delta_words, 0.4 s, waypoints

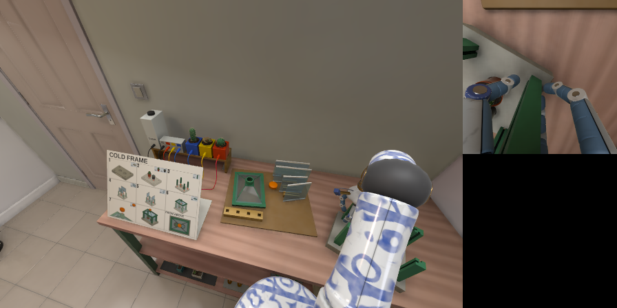R 501 660 401, -3 100 -4, 61 5 79, 34, tips 0 -45 147, 13 8 147, -13 8 147. Base. Camera 722, 0 64 77, 100 0 0

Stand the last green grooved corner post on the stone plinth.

R right 3 up 66 away 3 tipleft 1 close 1t500500500i499499500m500500500 B500500500
